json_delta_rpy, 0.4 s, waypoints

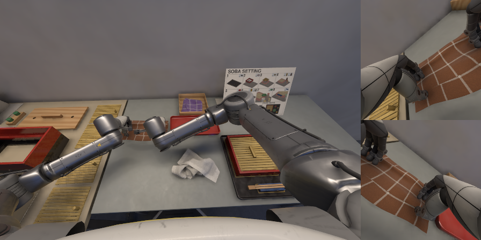R 561 102 835, 3 0 -100, 100 -2 3, 26, tips 16 34 133, 24 73 135, 6 80 135, -11 74 131. L 576 286 836, 1 5 -100, -100 -3 -1, 35, tips 14 -25 134, 25 -75 135, 7 -77 135, -11 -77 131. Base. Head -3 50. Camera 131 -2 1453, 64 -3 -77, -5 -100 0

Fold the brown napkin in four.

{"right": {"position": {"x": -0.3, "y": -0.4, "z": -0.4}, "rotation": {"roll": -0.5, "pitch": 0.4, "yaw": -0.1}, "grip": 0.31, "thumb": {"thumb_x": -1.2, "thumb_y": -6.1, "thumb_z": 1.3}, "index": {"index_x": 0.0, "index_y": 0.9, "index_z": 0.0}, "middle": {"middle_x": 0.0, "middle_y": -0.3, "middle_z": 0.3}, "ring": {"ring_x": 0.0, "ring_y": -1.2, "ring_z": 0.0}}, "left": {"position": {"x": -0.1, "y": -0.1, "z": -0.3}, "rotation": {"roll": 0.2, "pitch": 0.5, "yaw": 0.0}, "grip": 0.36, "thumb": {"thumb_x": -0.5, "thumb_y": 1.0, "thumb_z": -0.2}, "index": {"index_x": 0.0, "index_y": -3.4, "index_z": 0.5}, "middle": {"middle_x": 0.0, "middle_y": -1.5, "middle_z": 0.0}, "ring": {"ring_x": 0.0, "ring_y": -1.5, "ring_z": 0.0}}, "base": {"forward": 0.5, "left": -0.3, "turn_left": 0.0}, "head": {"pan": 0.1, "tilt": 0.0}}
